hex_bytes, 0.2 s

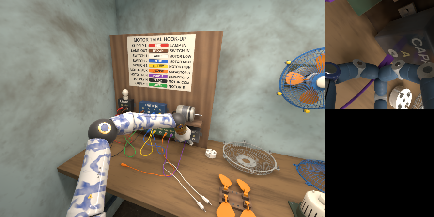R 150 467 765, 30 76 57, 94 -34 -4, 1, tips 0 -9 133, 6 3 130, -8 6 134. Base. Camera 547, 1 33 94, 100 -2 0

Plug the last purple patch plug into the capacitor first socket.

806803803800800800FFF8008147F67F37F97FA81A7E87E5800800800
